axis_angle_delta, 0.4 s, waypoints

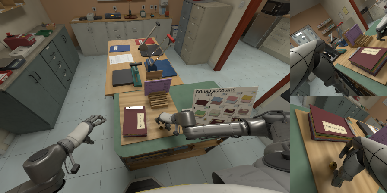R 461 -190 905, 2 1 -100, 75 66 2, 25, tips 15 22 122, 17 79 124, 7 47 80, -11 44 71. L 415 181 1063, 39 -23 -89, -76 46 -45, 104, tips 9 10 133, 25 -112 135, 6 -113 135, -11 -113 131. Base. Head -10 48. Camera 131 -13 1604, 66 -12 -74, -17 -98 0

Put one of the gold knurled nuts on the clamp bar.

right position: -0.1 0.3 -3.1; rotation: 1.00 -0.04 0.04 0.5; gripper: 2.5; thumb: 0.1 -0.1 0.1; middle: 0.0 0.0 0.0; ring: 0.0 0.0 0.0
left position: 0.0 0.0 0.0
base: 0.0 0.0 0.0
head: -0.1 0.0
